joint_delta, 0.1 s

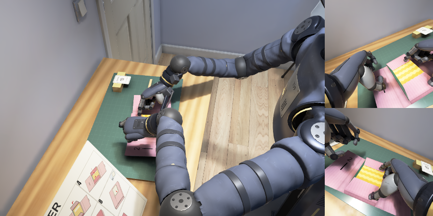R joints 35 19 -39 100 40 -71 37, 550 -1 44, -12 41 -90, 96 28 0, 61, tips 15 -8 123, 15 94 127, 6 43 74, -10 40 66, -22 39 60. L joints 88 47 -105 117 36 -59 104, 553 122 89, 13 -30 -95, -98 -16 -9, 27, tips 16 -18 106, 16 -76 107, 6 -43 74, -10 -40 66, -21 -39 60. Torso joints 687. Base. Camera 269 675 872, 22 -64 -73, -95 -32 -1

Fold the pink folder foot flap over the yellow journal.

R497501499498497504498485t496504500i499499500m500500501r500500500l500500500 L500499500498501501499501t500501500i500500500m500500501r500500500l499500500 B500500500
